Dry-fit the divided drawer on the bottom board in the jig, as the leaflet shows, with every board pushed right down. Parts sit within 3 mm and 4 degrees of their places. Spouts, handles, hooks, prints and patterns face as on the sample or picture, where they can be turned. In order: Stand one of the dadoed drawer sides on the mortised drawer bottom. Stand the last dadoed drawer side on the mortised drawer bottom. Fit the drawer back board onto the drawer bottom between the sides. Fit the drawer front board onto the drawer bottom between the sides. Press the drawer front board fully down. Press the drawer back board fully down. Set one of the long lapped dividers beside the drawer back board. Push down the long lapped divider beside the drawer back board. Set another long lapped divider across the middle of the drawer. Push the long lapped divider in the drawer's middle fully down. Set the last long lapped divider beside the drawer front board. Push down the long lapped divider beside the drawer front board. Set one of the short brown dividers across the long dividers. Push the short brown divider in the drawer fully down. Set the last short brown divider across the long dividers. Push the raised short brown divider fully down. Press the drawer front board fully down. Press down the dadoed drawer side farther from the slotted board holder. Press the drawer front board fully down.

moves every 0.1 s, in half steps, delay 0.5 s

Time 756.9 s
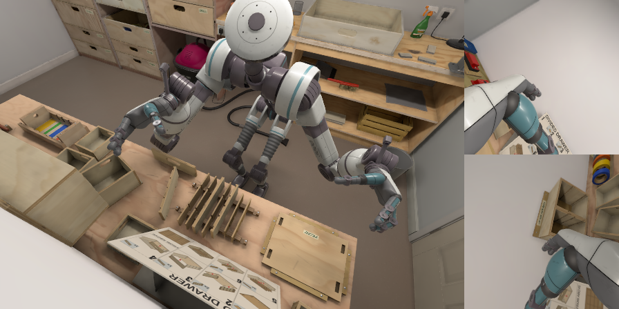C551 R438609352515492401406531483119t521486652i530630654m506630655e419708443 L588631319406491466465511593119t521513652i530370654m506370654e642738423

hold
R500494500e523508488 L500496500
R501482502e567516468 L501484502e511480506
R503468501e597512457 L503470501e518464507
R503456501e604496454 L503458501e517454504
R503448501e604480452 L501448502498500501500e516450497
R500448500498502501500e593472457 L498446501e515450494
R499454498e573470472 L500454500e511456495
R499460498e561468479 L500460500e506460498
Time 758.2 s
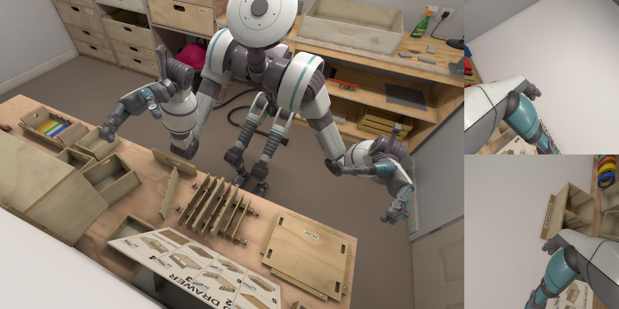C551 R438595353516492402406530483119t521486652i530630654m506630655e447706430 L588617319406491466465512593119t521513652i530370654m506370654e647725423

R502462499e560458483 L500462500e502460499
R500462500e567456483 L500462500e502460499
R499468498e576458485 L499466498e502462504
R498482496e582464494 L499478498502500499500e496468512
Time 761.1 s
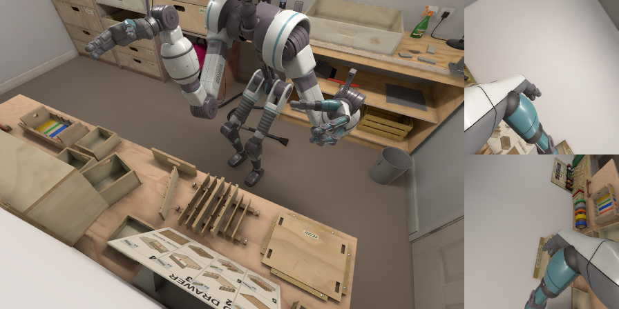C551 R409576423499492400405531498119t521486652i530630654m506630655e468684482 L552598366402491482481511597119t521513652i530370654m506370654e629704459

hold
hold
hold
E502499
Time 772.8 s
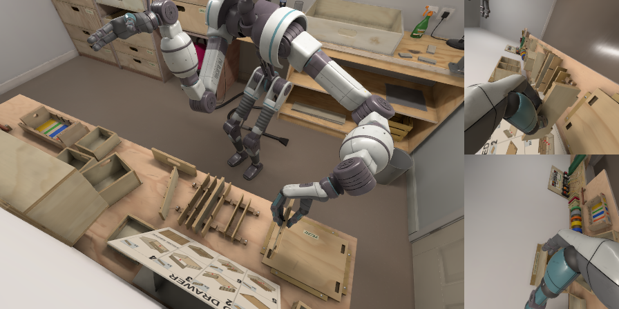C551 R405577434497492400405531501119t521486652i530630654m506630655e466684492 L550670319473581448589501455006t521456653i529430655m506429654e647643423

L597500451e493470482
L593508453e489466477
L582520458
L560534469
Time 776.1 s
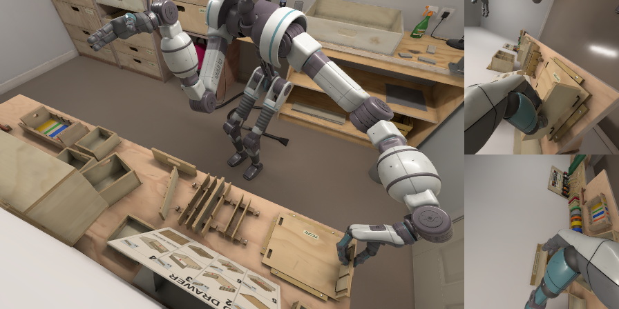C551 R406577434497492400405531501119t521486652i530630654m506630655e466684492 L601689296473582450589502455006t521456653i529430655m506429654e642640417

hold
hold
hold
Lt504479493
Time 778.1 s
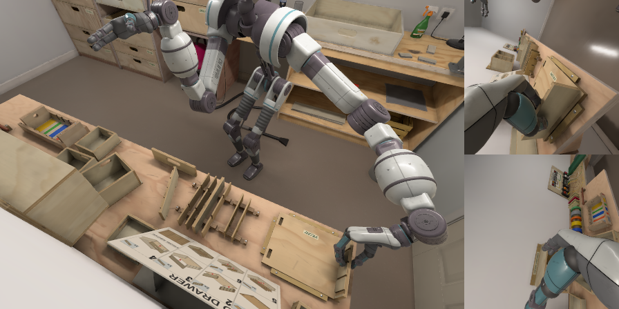C551 R406577434497492400405531501119t521486652i530630654m506630655e466684492 L601693296472582450589503455013t520459653i529426655m505426655e641643417

hold
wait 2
L500480500
L500458500e512476501
L498432500e516462501
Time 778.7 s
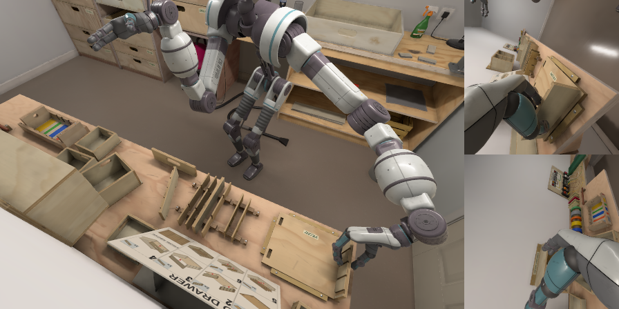C551 R406577434497492400405531501119t521486652i530630654m506630655e466684492 L601693296472582450589503455026t521465653i530419654m505418655e641643417

L490420505t500499500m501501500
L459432518504498498500t500498500i500502500
L426462530508496496500t500500501i500501500m500501500
L408482535510494499500
L402494539510494499500e508504508
L402498541510494499500
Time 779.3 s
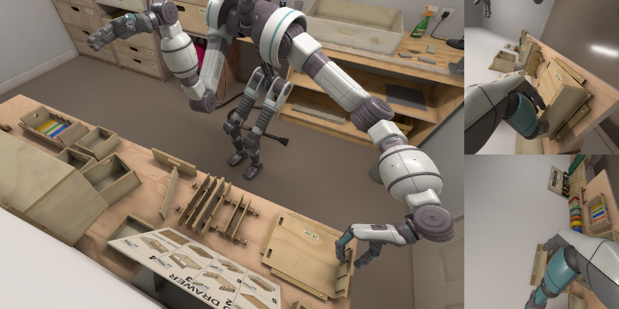C551 R406577434497492400405531501119t521486652i530630654m506630655e466684492 L601685296472582450589503455026t521465653i530419654m505418655e643638417

L402498541510494499500t500500499
L400498541510494499500e498484492
L400498539510496499500
L400498539510496499500
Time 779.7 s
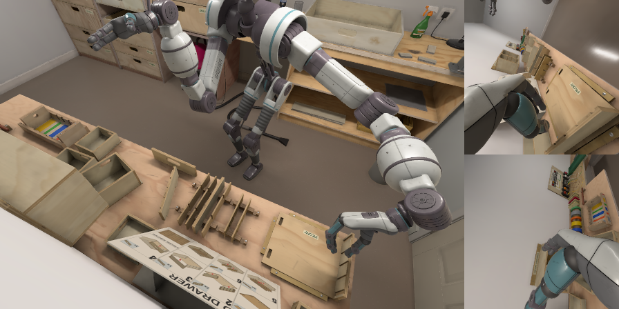C551 R406577434497492400405531501119t521486652i530630654m506630655e466684492 L587675301475585453591503458024t521465654i530420654m506419655e646637420

L402498539510496499500e489456479
L416500534510496499500e487450477
L435498527508496500500e487472483
L443500523506496500500e481512485
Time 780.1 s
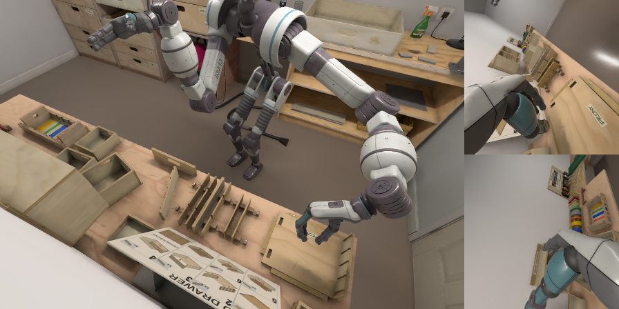C551 R406577434497492400405531501119t521486652i530630654m506630655e466684492 L566675311480589458593503463024t521465653i530420655m506420655e647634419

L437500525506498500500e471554486
L424502528508498498500e459572484
L416498530508496498500e451562479
L408498535508494496500e449548477
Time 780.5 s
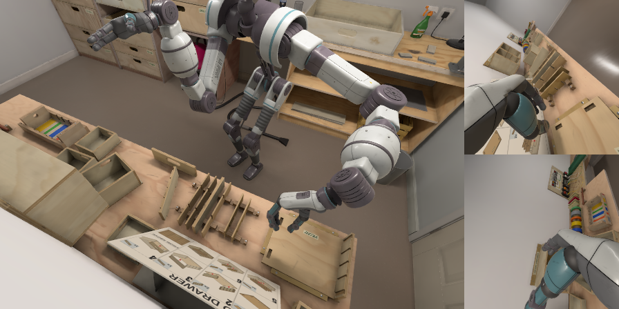C551 R406577434496492400405531501119t521486652i530630654m506630655e466684492 L546675319484592465594503467024t521465653i530420655m506420655e644624415

L404498539510494497500e443542475
L400498541510494499500
L400498539510494499500
L402502541510494497500
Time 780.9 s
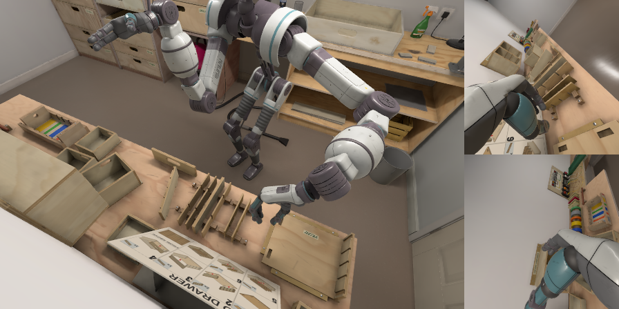C551 R406576434497492400405531501119t521486652i530630654m506630655e466684492 L532675325486594469595504469024t521465653i530420655m506420655e638633412

L402500541510494497500
L402498541510494497500
L402498541510494499500
L400498541510494499500
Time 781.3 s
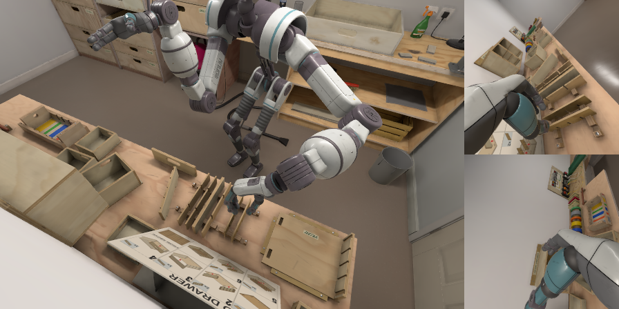C551 R406576434496492400405531501119t521486652i530630654m506630655e466684492 L511675333490596475597504474024t521465653i530420655m506420655e625643406

L400500541508496496500
L402500541508496496500
L402500541510494499500
L402500541510494499500
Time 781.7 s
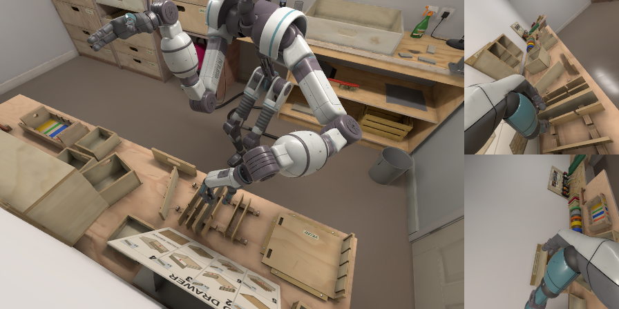C551 R406577434496492400405531501119t521486652i530630654m506630655e466684492 L490675343494598483598503479024t521465653i530420655m506420655e608651401

L404500539510494497500
L412506535508494496500
L424516532506496498500
L453528520504498500500
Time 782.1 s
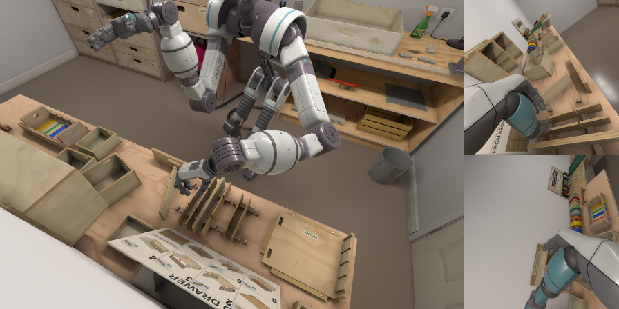C551 R406577434496492400405531501119t521486652i530630654m506630655e466684492 L468675352497599490599502483024t521465653i530420655m506420655e589657397

L482530507
L498520502
hold
L500500500
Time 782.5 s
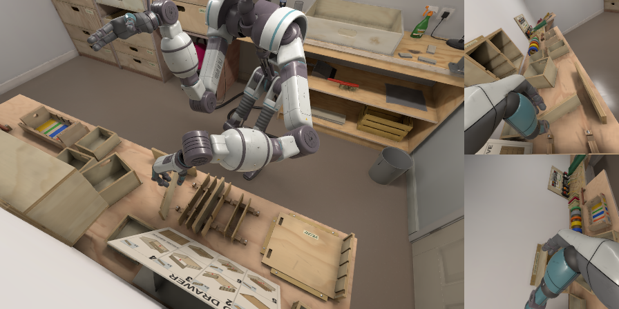C551 R405577434496492400405531501119t521486652i530630654m506630655e466684492 L448675361500600498599500488024t521465653i530420655m506420655e570659396

hold
hold
hold
L500502500
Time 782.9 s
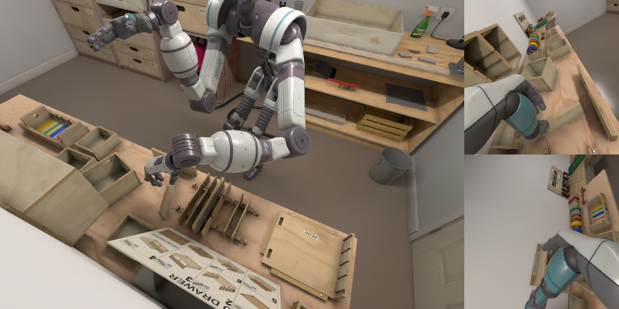C551 R406577434497492400405531501119t521486652i530630654m506630655e466684492 L441681363500600500599500489024t521465653i530420655m506420655e564662398

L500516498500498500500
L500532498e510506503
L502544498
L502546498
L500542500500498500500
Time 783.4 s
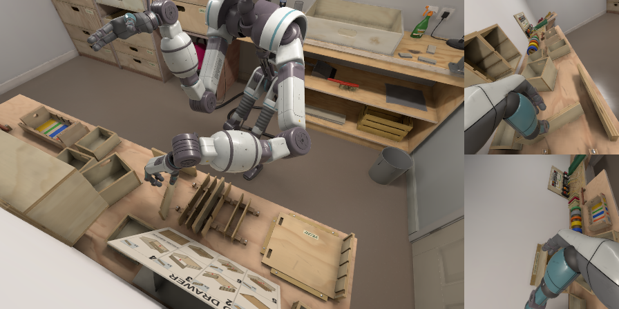C551 R406577434497492400405531501119t521486652i530630654m506630655e466684492 L441681363500600500599500489024t521465653i530420655m506420655e565662398

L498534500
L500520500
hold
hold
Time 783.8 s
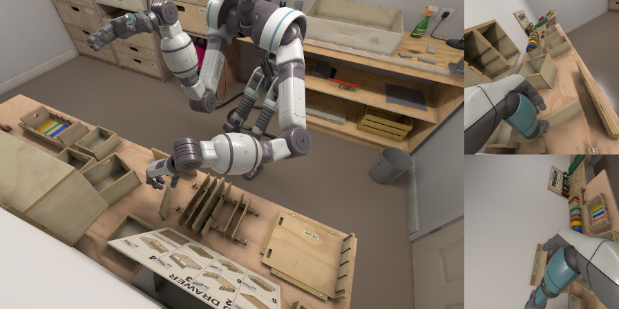C551 R406577434497492400405531501119t521486652i530630654m506630655e466684492 L441687363500600500599500490024t521465653i530420655m506420655e566664398

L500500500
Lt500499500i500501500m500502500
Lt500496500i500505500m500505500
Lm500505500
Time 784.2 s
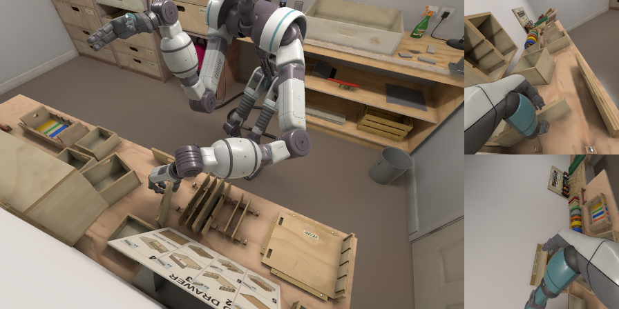C551 R406577434497492400405531501119t521486652i530630654m506630655e465684492 L441694363500600500600500490024t521465653i530420655m506420655e567667400

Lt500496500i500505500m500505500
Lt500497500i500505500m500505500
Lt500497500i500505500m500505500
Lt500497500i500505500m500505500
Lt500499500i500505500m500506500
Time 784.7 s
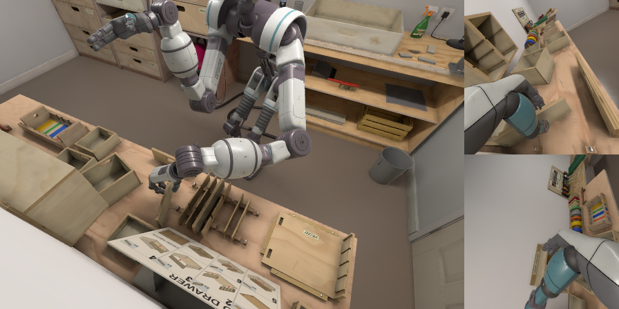C551 R406577434497492400405531501119t521486652i530630654m506630655e466684492 L441694363500600500600500491021t521464653i530422655m506422655e567667400

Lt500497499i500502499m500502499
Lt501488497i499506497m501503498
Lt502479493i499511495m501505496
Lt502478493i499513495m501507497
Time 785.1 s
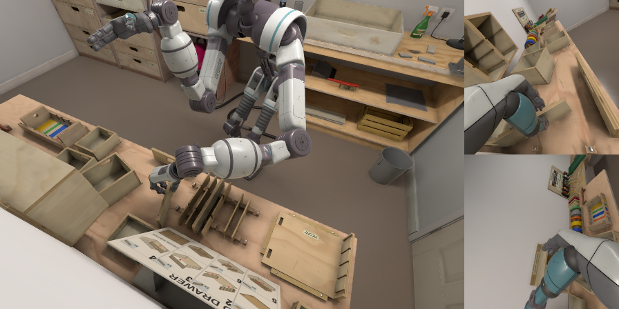C551 R406577434497492400405531501119t521486652i530630654m506630655e466684492 L441694363500600500600500491011t522459653i530428655m506428655e567667400

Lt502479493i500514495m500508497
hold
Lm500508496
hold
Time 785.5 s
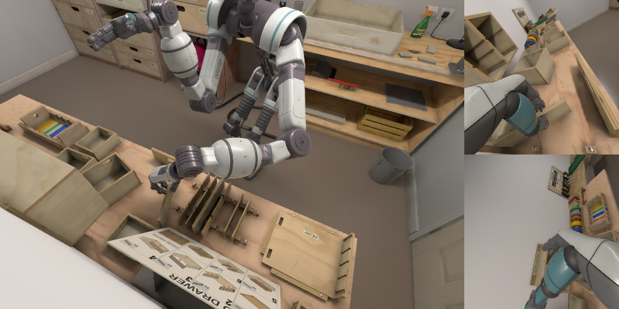C551 R406577434497492400405531501119t521486652i530630654m506630655e466684492 L441694363500600500600500490008t522459653i530431654m506430655e567667400

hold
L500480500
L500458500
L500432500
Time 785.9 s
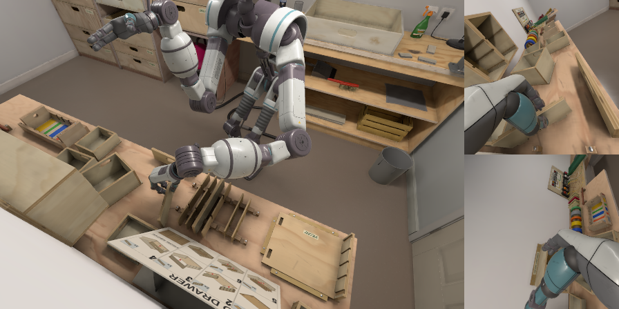C551 R406577434497492400405531501119t521486652i530630654m506630655e466684492 L441694363500600500600500490006t522457653i530431655m506430655e567667400

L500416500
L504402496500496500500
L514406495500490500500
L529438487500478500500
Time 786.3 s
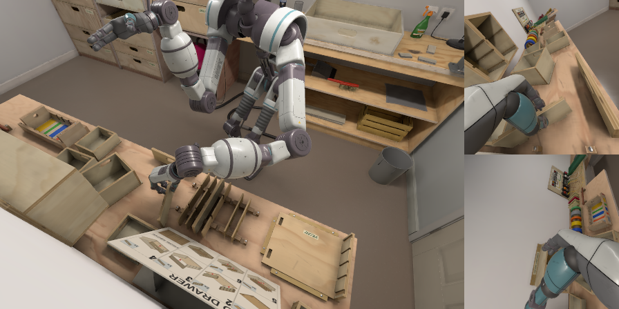C551 R406577434497492400405531501119t521486652i530630654m506630655e466684492 L441693363500600500600500490006t522457653i531431655m506431655e567666400

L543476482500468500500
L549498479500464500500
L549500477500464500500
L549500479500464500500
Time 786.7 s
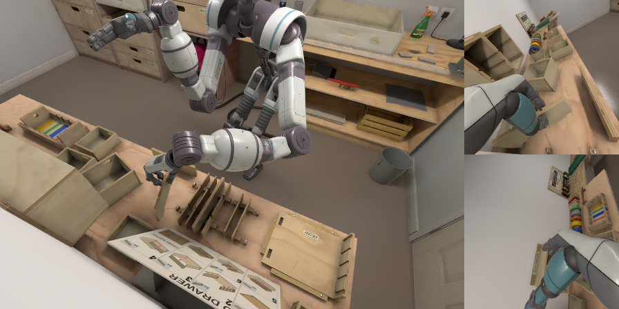C551 R406577434497492400405531501119t521486652i530630654m506630655e466684492 L442675363500600500600500492006t522457653i531431655m506431655e565660396

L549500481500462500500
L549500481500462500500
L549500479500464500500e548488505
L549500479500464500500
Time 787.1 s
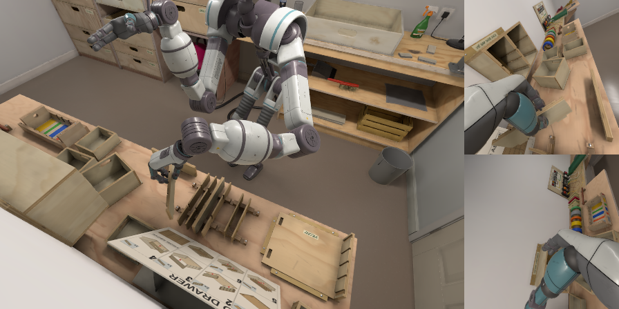C551 R406577434497492400405531501119t521486652i530630654m506630655e466685492 L450667359500600499599500513006t522457653i531431655m506431655e573657395

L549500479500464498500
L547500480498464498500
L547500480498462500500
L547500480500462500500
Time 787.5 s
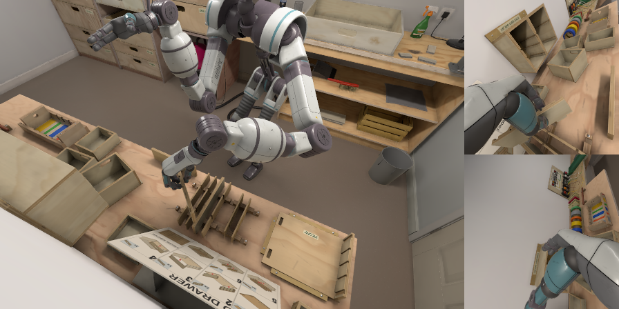C551 R406577434497492400405531501119t521486652i530630654m506630655e465684492 L460667355499600500591501540006t522457653i531431655m506431655e584657396

L549498479500464498500
L549500479500464498500
L549500479498464498500
L547500480498464498500
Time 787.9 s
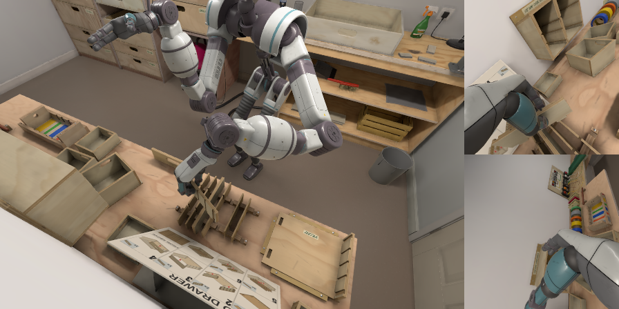C551 R406577434497492400405531501119t521486652i530630654m506630655e466684492 L471667350499600499577501564006t522457653i531431655m506431655e594655398

L547500480500464500500
L547500478500462500500
L549500479500462498500
L547500480500464498500
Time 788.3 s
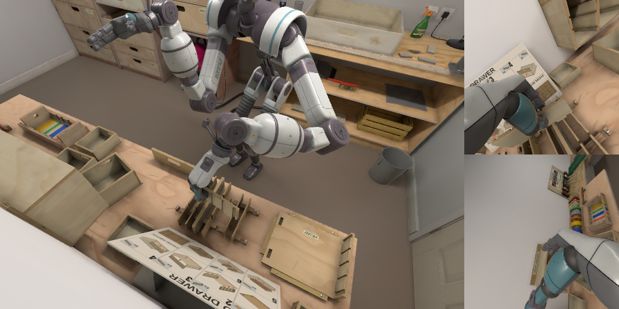C551 R406577434497492400405531501119t521486652i530630654m506630655e466684492 L482667345499600500556501583006t522457653i531431655m506431655e600654399

L547500480500464498500e510490499
L547500480500464498500
L549498479498464498500
L549498479500464498500
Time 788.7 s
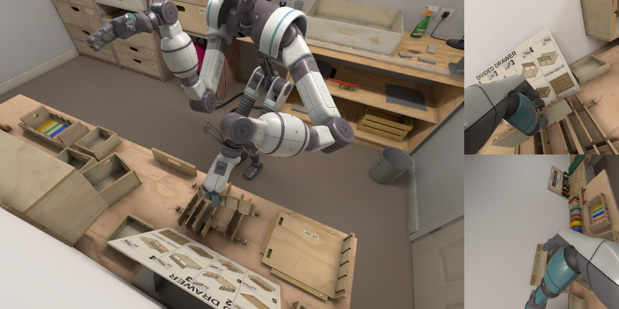C551 R406577434497492400405531501119t521486652i530630654m506630655e466684492 L493667341499600499530501595006t522457653i531431655m506431655e604653400

L547500480500462498500
L545500480500462498500
L547500480500464498500
L547500478500464498500
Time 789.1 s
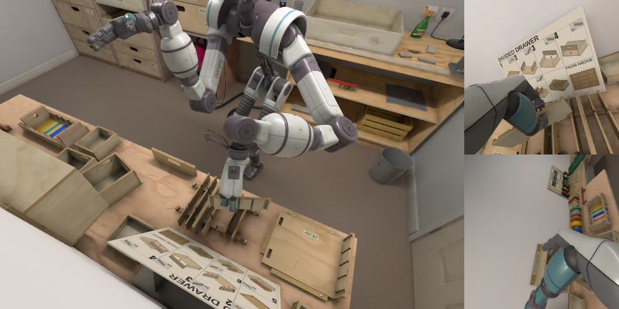C551 R406577434497492400405531501119t521486652i530630654m506630655e466684492 L503667336499600499503501600006t522457653i531431655m506431655e607651400

L547502478500464498500
L547502480500464498500
L547500480500462498500e502484494
L547500480500462498500e517450487
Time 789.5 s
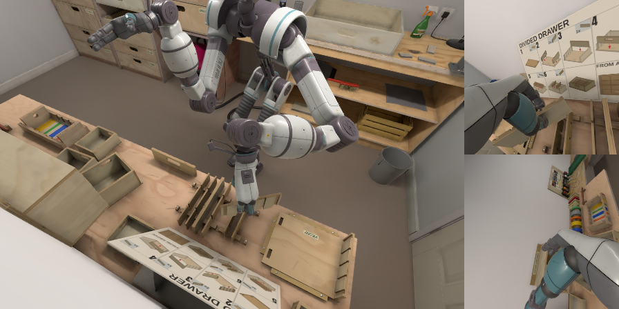C551 R406577434497492400405531501119t521486652i530630654m506630655e466684492 L514667332500600499475501597006t522457653i531431655m506431655e608651401

L547498478500464498500e527422483
L549496479500464500500e527414483
L547496478500464500500e523418487
L547500478500464500500e515426489
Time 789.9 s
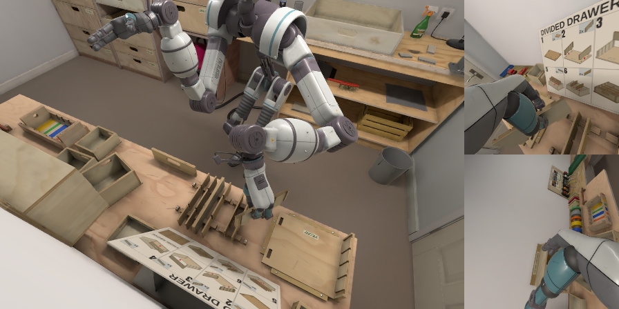C551 R406577434497492400405531501119t521486652i530630654m506630655e466684492 L524667327500600499449501586006t522457653i531431655m506431655e607652401

L545506480500464500500e510440493
L539530484500472500500e502476496
L529550487500480500500e500502500
L516554495
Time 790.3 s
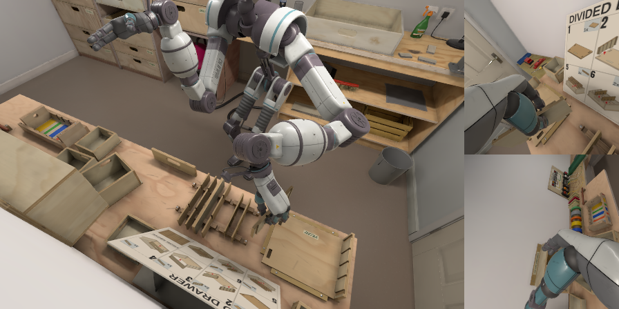C551 R406577434497492400405531501119t521486652i530630654m506630655e466684492 L535667322501600499427501568006t522457653i531431655m506431655e612637398

L504542498500496500500
L500522500
hold
hold
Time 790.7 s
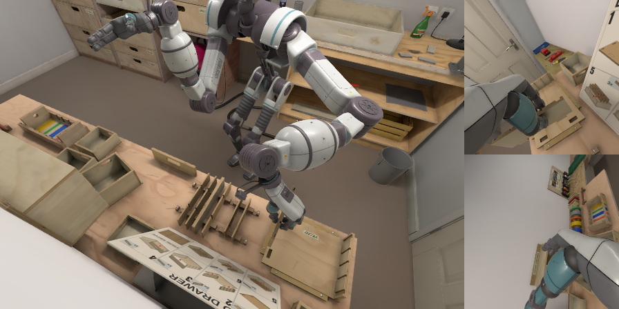C551 R406577434497492400405531501119t521486652i530630654m506630655e466684492 L545670318501600499412501548006t522457653i531431655m506431655e614626396

hold
hold
hold
hold
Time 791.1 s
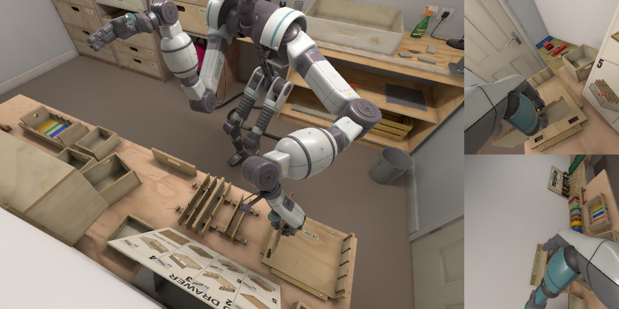C551 R406577434497492400405531501119t521486652i530630654m506630655e466684492 L547679317501600499410501543006t522457653i531431655m506431655e614628396

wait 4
L494512494
L491526487502502498500
L489534483502504498500
L487534481
L489532481498502500500
L491526487
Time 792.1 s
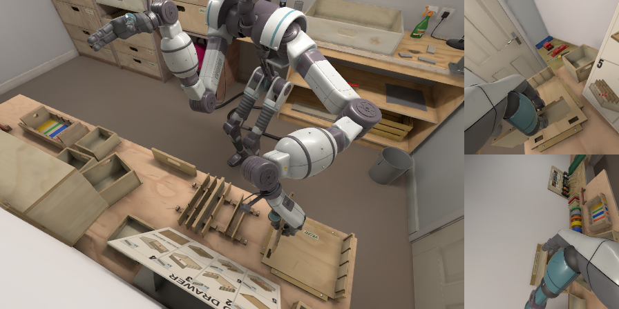C551 R406577434497492400405531501119t521486652i530630654m506630655e466684492 L547679317501600499410501543006t522457653i531431655m506431655e614628396

L494514494500502500500
L500504498
hold
hold
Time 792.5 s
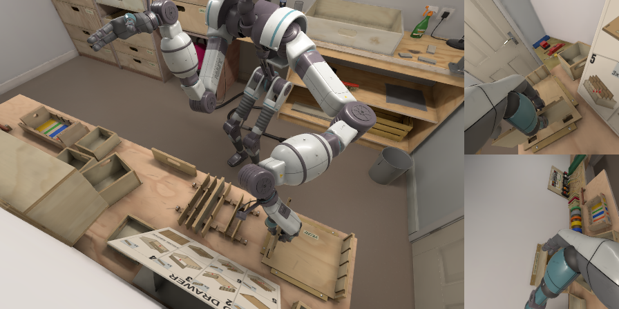C551 R405577434497492400405531501119t521486652i530630654m506630655e466684492 L545686314501600500410501545006t522457653i531431655m506431655e610631395

hold
hold
hold
L500502498
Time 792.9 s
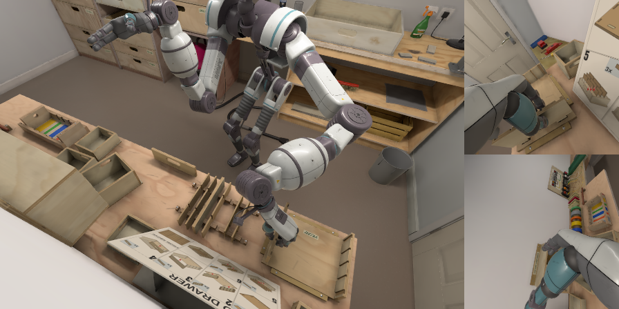C551 R406577434497492400405531501119t521486652i530630654m506630655e466684492 L543690312501600500411501546006t522457653i531431655m506431655e608633395

L500506498498500500500
L498516498
L500522500
L500524500
L500524500
L500518500
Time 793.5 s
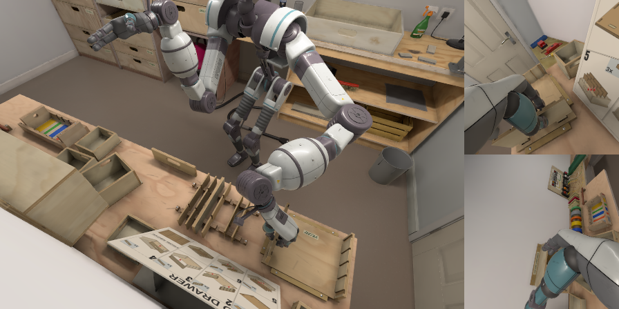C551 R406577434497492400405531501119t521486652i530630654m506630655e466684492 L543690312501600499411501546006t522457653i531431655m506431655e609633395

hold
hold
hold
hold
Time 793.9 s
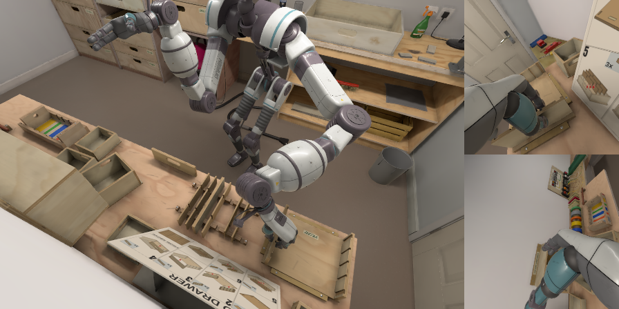C551 R406577435497492400405531501119t521486652i530630654m506630655e466684492 L543694312501600499411502546006t522457653i531431655m506431654e608634395

hold
hold
L498520502498500498500t503473490i498519492m501510495
L496522502496500498500t503471489i498520491
L498522502t503471488
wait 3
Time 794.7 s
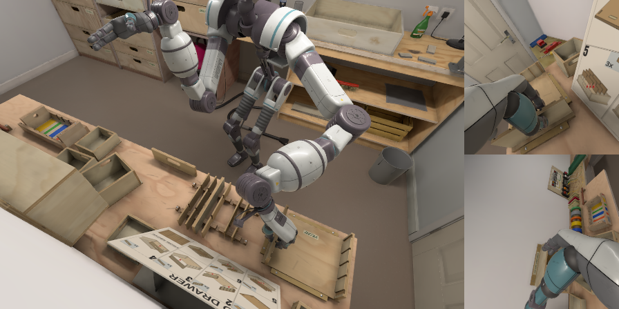C551 R406576435497492400405531501119t521486652i530630654m506630655e466685492 L543694312501600498411502546006t522457653i531431655m506431654e608635395

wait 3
L498528502500500500500
L498532502498500500500
L500532500
hold
L496532500
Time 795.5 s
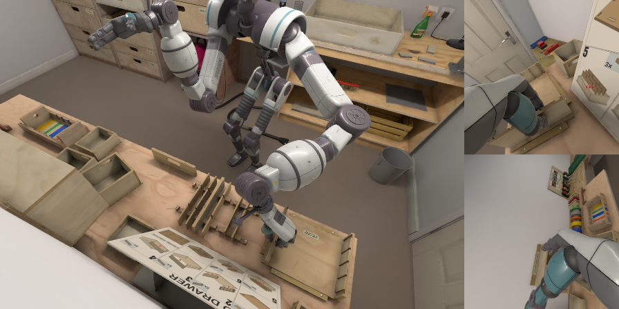C551 R406576435497492400405531501119t521486652i530630654m506630655e466685492 L543694312502600496411503546005t521456652i527431654m506430654e609635395

L494532502e496502500
L496532502
L498532500
hold
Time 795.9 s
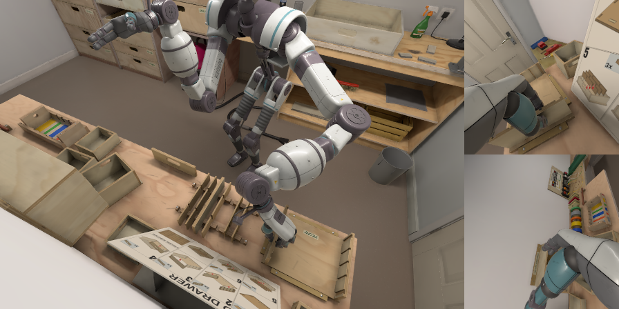C551 R406576435497492400405531501119t521486652i530630654m506630655e466685492 L543694312502600494411504545005t521456652i527431654m506430654e609635396

hold
hold
hold
hold
hold
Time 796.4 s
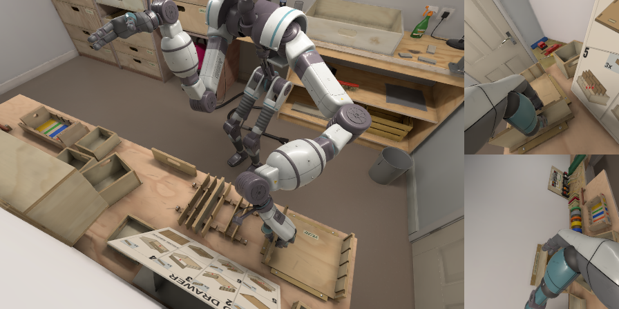C551 R406576435497492400405531501119t521486652i530630654m506630655e466684492 L543694312502600494411504545005t521456652i527431654m506430654e609634395

hold
L498518500
L500506500500500500500t503479493i502516494m500508497
L500504498t501493498i501505498m500503499
Lt500500499i499500500m501500500
Lt500500499i498499500m501499500
Lt500500499i499499500
L498504500m500499499
Lt500502500i500497499m500497499
Lt501507501i500491499m499491500
